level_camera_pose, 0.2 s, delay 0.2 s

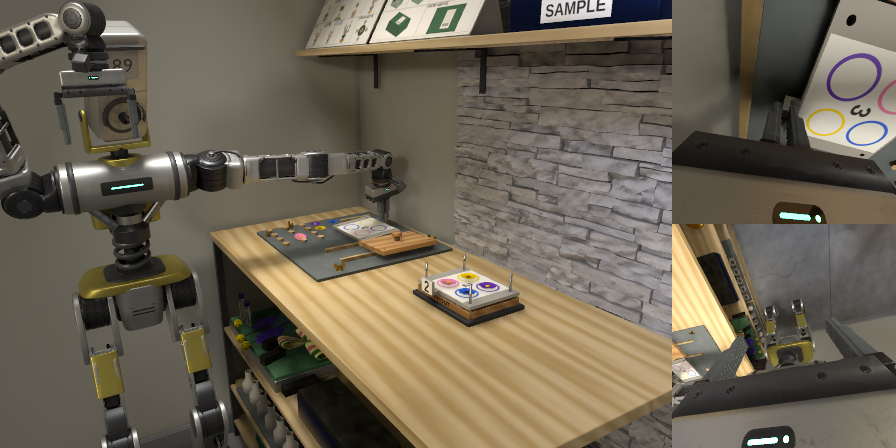R -458 120 1034, 0 100 0, -89 0 -46, 110. L 146 518 1779, 5 97 22, -85 16 -50, 9. Base. Camera 571, -1 29 96, 100 4 0
R386530509500600500411500454110 L537630695505597522415516450009 B500500500

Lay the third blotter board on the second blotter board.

R386530508 L531617690503599514415510449000
